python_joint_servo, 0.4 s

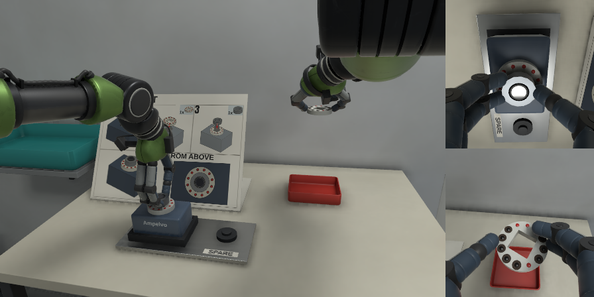R joints 9 23 64 54 -62 36, 766 -228 245, 80 1 -60, 11 -99 12, 44, tips 0 -32 145, 12 22 145, -12 37 147. L joints -17 4 78 -10 -43 -165, 535 96 99, 0 0 -100, 99 -11 0, 27, tips 0 23 145, 12 -21 146, -12 -21 146. Torso joints 836. Base. Camera -17 -187 419, 91 23 -34, 23 -97 -5
right.servo_j([0.154, 0.395, 1.121, 0.949, -1.088, 0.621])
right.gripper.move(0.044)
right.move_thumb(0.000, -0.032, 0.145)
right.move_index(0.012, 0.022, 0.145)
right.move_middle(-0.012, 0.037, 0.147)
left.servo_j([-0.297, 0.077, 1.360, -0.178, -0.754, -2.872])
left.gripper.move(0.027)
left.move_thumb(0.000, 0.023, 0.145)
left.move_index(0.012, -0.021, 0.146)
left.move_middle(-0.012, -0.021, 0.146)
torso.move(0.836)
base.move(0.000, 0.000, 0.000)

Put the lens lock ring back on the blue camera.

right.gripper.move(0.029)
right.move_thumb(0.000, -0.022, 0.144)
right.move_index(0.012, 0.021, 0.145)
right.move_middle(-0.012, 0.019, 0.143)
left.servo_j([-0.341, 0.096, 1.334, -0.434, -0.846, -2.438])
left.gripper.move(0.032)
left.move_thumb(0.000, 0.025, 0.145)
left.move_index(0.012, -0.025, 0.146)
left.move_middle(-0.012, -0.025, 0.146)
